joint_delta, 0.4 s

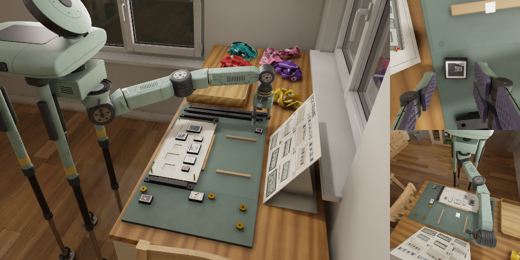R joints -37 99 94 30 82 96 105, 879 270 73, 0 0 -100, -99 12 0, 46. Torso joints 619. Base. Camera 909 -988 922, -22 78 -59, 97 26 -2

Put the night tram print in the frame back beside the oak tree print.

R479479504543504475477500
